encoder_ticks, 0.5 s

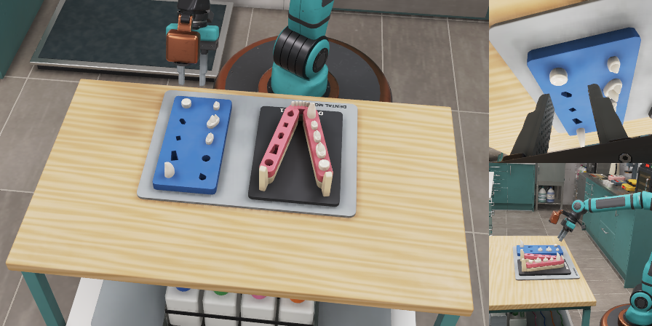R joints 21 -14 118 20 52 -41, 584 -142 939, 47 10 -88, -19 98 1, 36. Camera 1652 317 1983, -62 -20 -76, -29 96 -1
2292,1893,3390,2270,2644,1580,36

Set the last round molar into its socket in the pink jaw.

2303,1905,3395,2272,2625,1570,36
